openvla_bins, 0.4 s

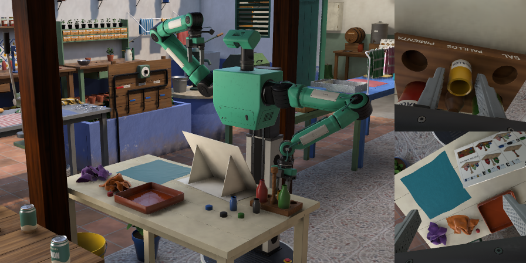R -7 -359 2594, 4 96 26, 49 21 -84, 110. L 384 283 2335, -12 99 9, 77 15 -63, 41. Base. Camera 887, -1 -97 -24

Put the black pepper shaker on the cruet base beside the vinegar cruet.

128 128 128 128 128 128 255 128 100 122 128 128 128 95 128 128 128
